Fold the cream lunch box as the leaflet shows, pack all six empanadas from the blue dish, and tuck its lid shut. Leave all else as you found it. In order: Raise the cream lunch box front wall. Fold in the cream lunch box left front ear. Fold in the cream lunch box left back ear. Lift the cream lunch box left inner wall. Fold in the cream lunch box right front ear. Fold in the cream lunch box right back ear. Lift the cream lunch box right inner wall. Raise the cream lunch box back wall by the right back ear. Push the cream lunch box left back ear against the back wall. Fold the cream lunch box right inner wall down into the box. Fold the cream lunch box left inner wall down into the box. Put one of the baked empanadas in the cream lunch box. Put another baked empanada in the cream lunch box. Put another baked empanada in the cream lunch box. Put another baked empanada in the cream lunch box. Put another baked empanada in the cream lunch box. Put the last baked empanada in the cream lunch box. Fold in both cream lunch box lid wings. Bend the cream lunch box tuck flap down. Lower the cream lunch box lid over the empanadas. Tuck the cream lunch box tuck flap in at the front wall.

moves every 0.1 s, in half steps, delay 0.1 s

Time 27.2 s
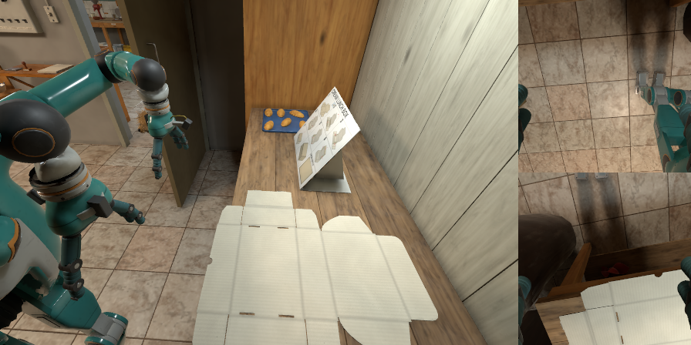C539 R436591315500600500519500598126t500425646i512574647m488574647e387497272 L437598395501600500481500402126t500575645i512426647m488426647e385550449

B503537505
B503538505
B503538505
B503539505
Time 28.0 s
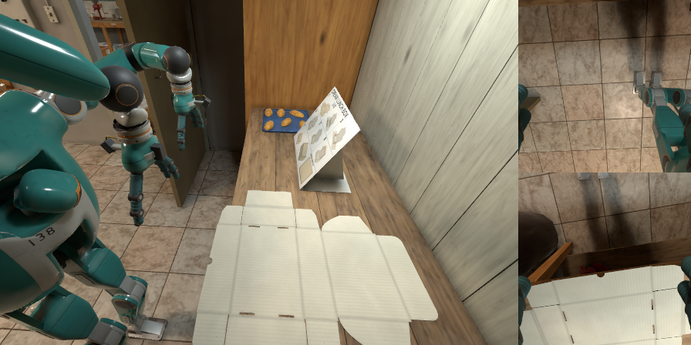C539 R445591351500600500516500599126t500425646i512574647m488574647e397497306 L444598432501600500484500401126t500575645i512426647m488426647e389550483

B503537505
B502536505
B502535505
B503533505
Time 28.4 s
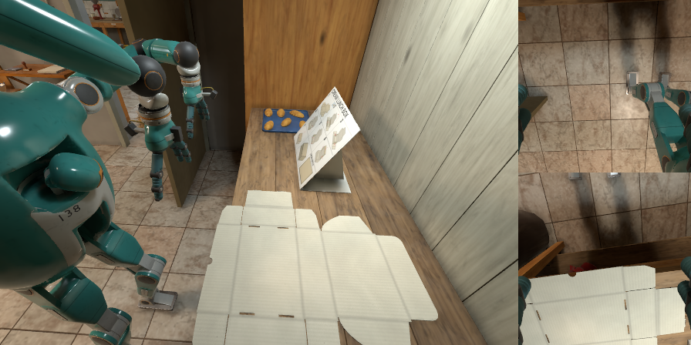C539 R448591366500600500514500599126t500425646i512574647m488574647e401497323 L446598447500600500485500401126t500575645i512426647m488426647e391550499

B503532504
B502530504
B502529504
B502527504
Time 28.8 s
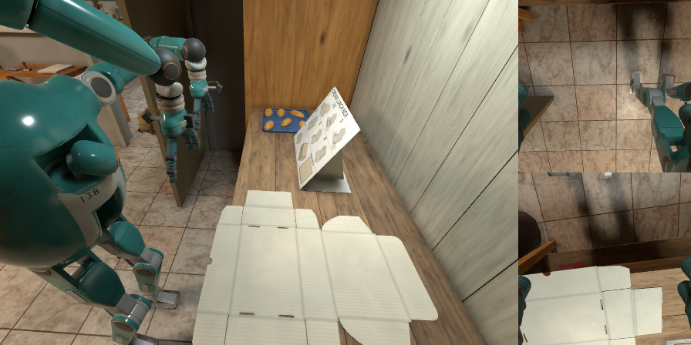C539 R451591383500600500513500599126t500425646i512574647m488574647e405497337 L448598463500600500487500401126t500575645i512426647m488426647e392550513

B502524503
B502521503
B502519503
B501517502
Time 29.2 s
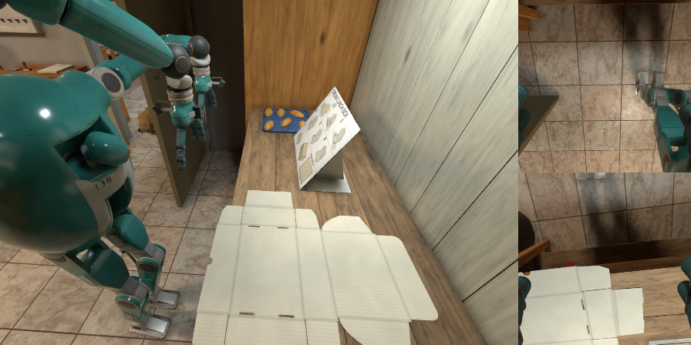C539 R453591393500600500512500599126t500425646i512574647m488574647e407497347 L449598474500600500488500401126t500575645i512426647m488426647e393550523

B501514502
B501511502
B501509501
B500506500
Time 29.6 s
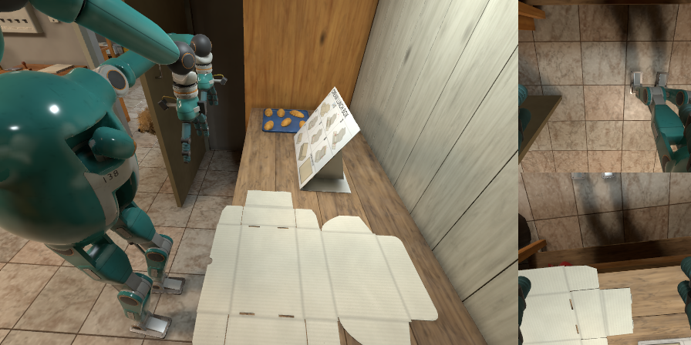C539 R454591399500600500511500599126t500425646i512574647m488574647e408497352 L449598480501600500488500401126t500575645i512426647m488426647e393550529

hold
hold
hold
hold
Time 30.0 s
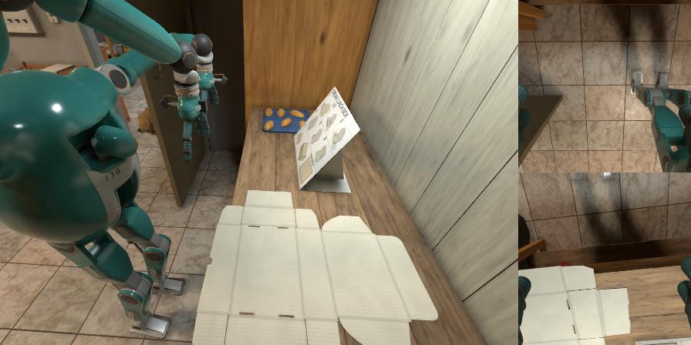C539 R454591399500600500511500599126t500425646i512574647m488574647e408497353 L449598480501600500488500401126t500575645i512426647m488426647e393550529

hold
hold
hold
hold
